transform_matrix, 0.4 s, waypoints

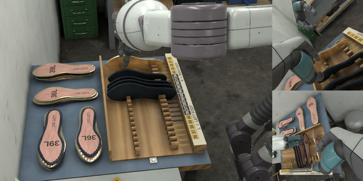R 506 -274 199, -29 87 -41, 72 -8 -69, 37, tips 21 29 153, 30 86 155, 6 87 154. L 600 -110 133, 13 -2 -99, 8 100 -1, 40, tips 21 -27 153, 29 -88 155, 6 -88 154. Base. Camera 712 1062 993, -10 -75 -66, -99 12 1
right matrix: 0.634 0.716 -0.291 0.506 0.492 -0.083 0.867 -0.274 0.597 -0.693 -0.405 0.199; gripper: 0.037; thumb: 0.021 0.029 0.153; index: 0.030 0.086 0.155; middle: 0.006 0.087 0.154
left matrix: -0.989 0.078 0.127 0.600 0.077 0.997 -0.016 -0.110 -0.128 -0.006 -0.992 0.133; gripper: 0.040; thumb: 0.021 -0.027 0.153; index: 0.029 -0.088 0.155; middle: 0.006 -0.088 0.154
base: 0.000 0.000 0.000

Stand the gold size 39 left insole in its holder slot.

right matrix: 0.369 0.860 -0.352 0.518 0.604 0.066 0.794 -0.285 0.706 -0.506 -0.496 0.201; thumb: 0.022 0.029 0.153; index: 0.030 0.086 0.154
left matrix: -0.995 0.064 0.075 0.673 0.062 0.998 -0.023 -0.148 -0.076 -0.019 -0.997 0.138; gripper: 0.073; thumb: 0.021 -0.010 0.153; index: 0.029 -0.105 0.155; middle: 0.006 -0.105 0.155
